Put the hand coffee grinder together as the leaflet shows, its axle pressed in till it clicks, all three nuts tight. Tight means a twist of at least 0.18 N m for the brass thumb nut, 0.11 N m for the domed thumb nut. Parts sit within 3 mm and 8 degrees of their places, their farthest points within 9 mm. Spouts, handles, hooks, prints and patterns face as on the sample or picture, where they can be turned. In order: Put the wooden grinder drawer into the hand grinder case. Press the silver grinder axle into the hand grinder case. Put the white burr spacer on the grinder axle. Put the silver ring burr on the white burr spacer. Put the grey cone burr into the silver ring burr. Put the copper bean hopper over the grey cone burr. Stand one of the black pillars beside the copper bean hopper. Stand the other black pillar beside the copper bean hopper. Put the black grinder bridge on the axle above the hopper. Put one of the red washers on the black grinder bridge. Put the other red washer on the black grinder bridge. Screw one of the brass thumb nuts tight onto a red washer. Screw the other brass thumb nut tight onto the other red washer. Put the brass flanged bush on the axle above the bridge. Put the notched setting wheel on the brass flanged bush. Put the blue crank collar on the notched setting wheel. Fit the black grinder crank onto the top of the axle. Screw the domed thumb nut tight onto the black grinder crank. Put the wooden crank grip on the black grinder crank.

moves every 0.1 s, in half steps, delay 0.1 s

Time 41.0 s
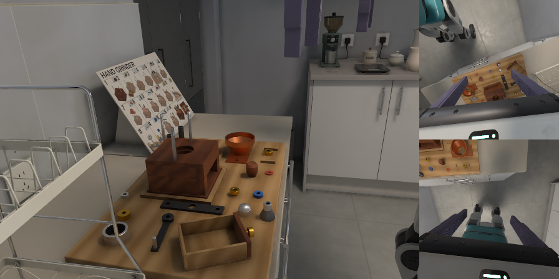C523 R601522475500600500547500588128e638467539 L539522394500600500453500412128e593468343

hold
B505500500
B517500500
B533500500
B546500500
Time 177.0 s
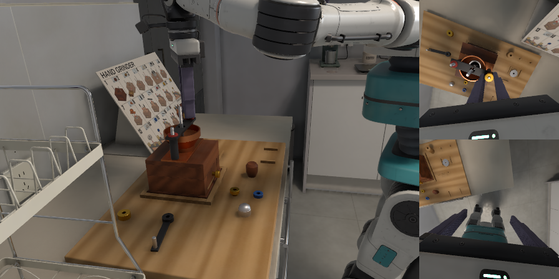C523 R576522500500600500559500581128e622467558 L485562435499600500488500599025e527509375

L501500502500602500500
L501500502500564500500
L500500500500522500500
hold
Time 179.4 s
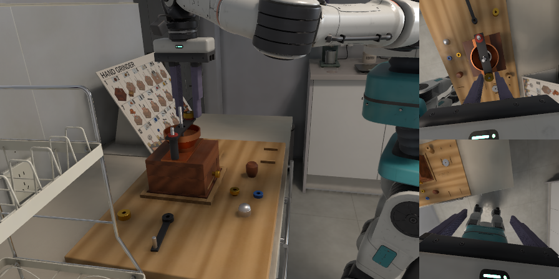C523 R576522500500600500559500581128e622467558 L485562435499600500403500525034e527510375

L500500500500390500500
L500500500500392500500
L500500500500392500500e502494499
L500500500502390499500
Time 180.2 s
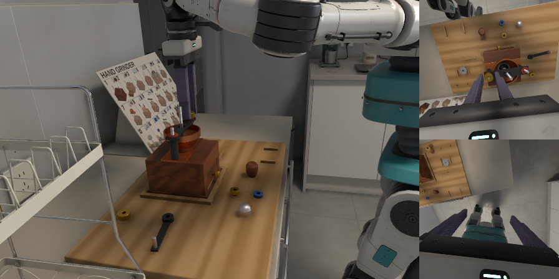C523 R576522500500600500559500581128e622467558 L485562435500600500483500401034e527509375

L500500500500392500500e502494499
L500500500500390500500
L500500500500390500500
L500500500500390500500
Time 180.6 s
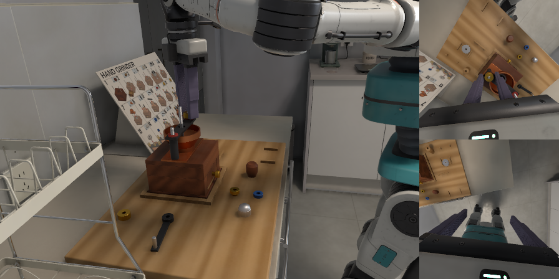C523 R576522500500600500559500581128e622467558 L485562435500600500561500421034e527509375

L500500500500392500466
L500500500501392502500e502498496
L500500500501406502500
L500500500502482499500
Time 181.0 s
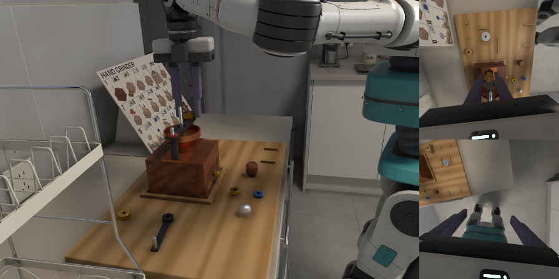C523 R576522500500600500559500581128e622467558 L485562435500600500599500490025e527509375

L500500500500564500500
L500500500500602500500
L500500500500610500500e502496499
L500500500500610500500
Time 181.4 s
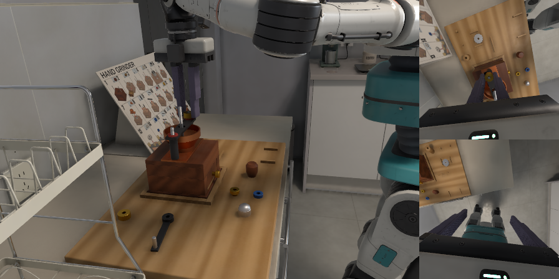C523 R576522500500600500559500581128e622466558 L485562435500600500585500447025e527509375

L500500500500610500500
L500500500500610500500
L502500499500608500500
L502500499500608500500e500498500
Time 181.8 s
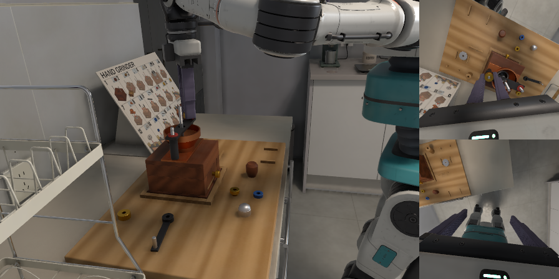C523 R576522500500600500559500581128e622467558 L485562435500600500519500402025e527509375

L502500499500610500500
L502500499500610500500
L502500499500610500500
L502500499498610501500e502494499
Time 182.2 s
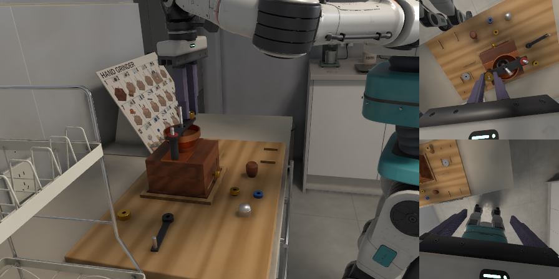C523 R576522500500600500559500581128e622466558 L485562435500600500440500420025e527509375

L502500499498610501500
L501500497498608501500
L501500497498608501500
L501500497498610501500
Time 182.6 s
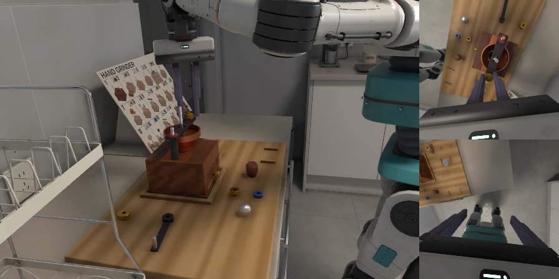C523 R576522500500600500559500581128e622467558 L485562435500600500401500489025e527509375

L499500498498610501500
L499500498498610501500e502494499
L499500498500608500500
L499500498500608500500
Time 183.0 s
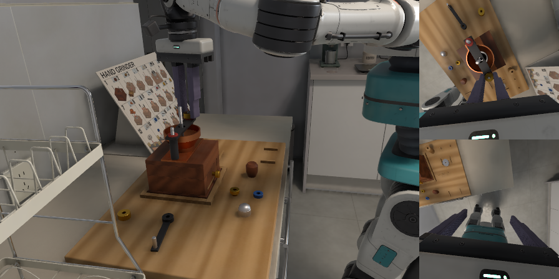C523 R576522500500600500559500581128e622467558 L485562435500600500425500566025e527509375

L499500498500610500500
L499500498500610500500
L499500498500610500510
L499500498500610500500
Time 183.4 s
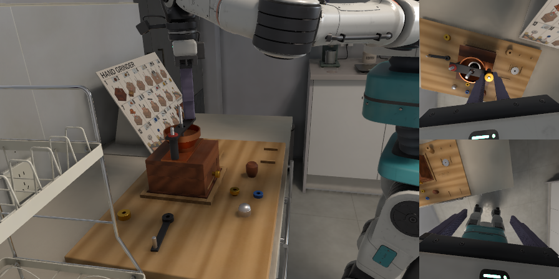C523 R576522500500600500559500581128e622467558 L485562435500600500498500600025e527510375

L500500500500594500500e502494499
L500500500500516500500
L500500500501436502500
L500502500500398500500
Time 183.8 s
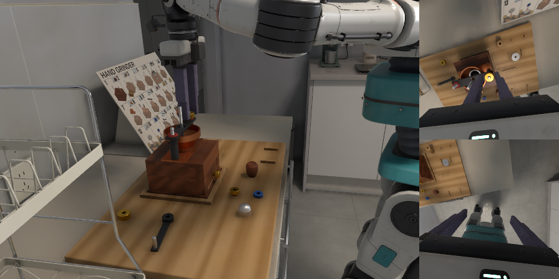C523 R576522500500600500559500581128e622467558 L485562435500600500533500595035e527509375

L500500500500390500500
L498500501500390500500
L500500500500390500500e500498500
L500500500500390500500
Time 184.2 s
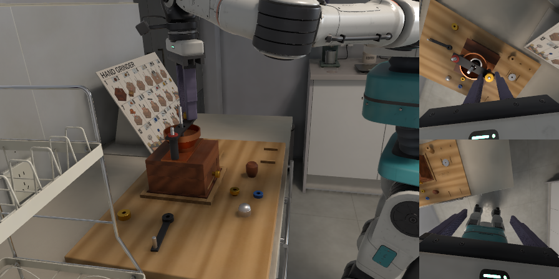C523 R576522500500600500559500581128e622467558 L485562435500600500453500588035e527510375

L500500500500392500500
L500500500500392500500e502496499
L500500500500390500500
L500500500500390500500
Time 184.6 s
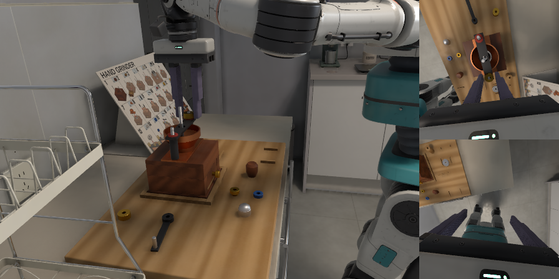C523 R576522500500600500559500581128e622467558 L485562435500600500403500525035e527509375

L500500500500392500500
L500500500500392500500
L500500500500390500500e502492499
L500500500500390500500
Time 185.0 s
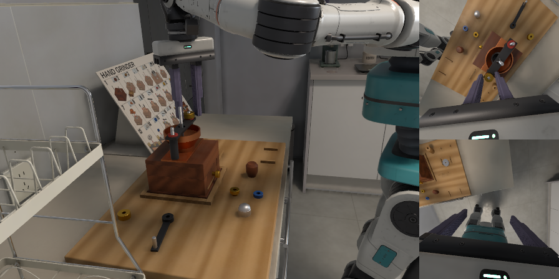C523 R576522500500600500559500581128e622467558 L485563435500600500416500446035e527510375

L500500500500390500500
L502500499500390500500
L501500502500390500500
L501500502500392500500
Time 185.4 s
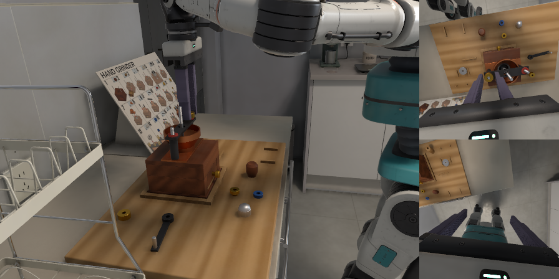C523 R576522500500600500559500581128e622467558 L485562435500600499473499404035e527509375

L500500500500392500500
L500500500500390500500e504494495
L500500500501390502500
L500500500501390502500
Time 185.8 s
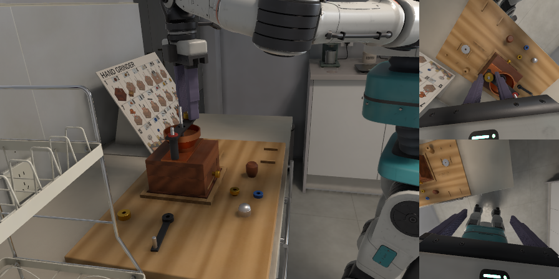C523 R576522500500600500559500581128e622467558 L485562435500600500561500421035e527509375

L500500500502392499465
L500500500502392499500
L500500500500398500500
L500500500500436500500
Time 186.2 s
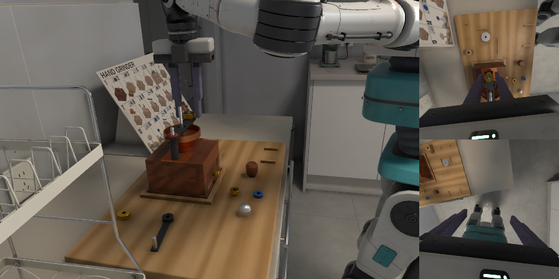C523 R576522500500600500559500581128e622467558 L485562435500600500600500490027e527509374

L500500500500478500500
hold
L500500500500500500500
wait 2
L500500500500546500500e502492499
